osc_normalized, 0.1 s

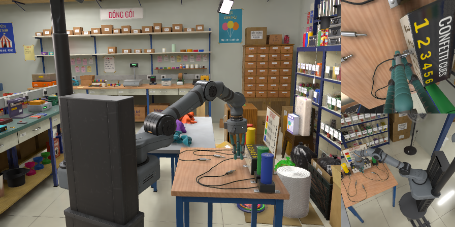R 670 -257 50, 4 -6 -100, 69 -72 7, 20. Base. Camera -798 -632 591, 87 46 -20, 46 -89 -2

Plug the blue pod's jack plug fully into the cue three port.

[0.007, -0.047, 0.001, -0.012, -0.003, 0.005, 0.86, -0.001, 0.001, 0.002]
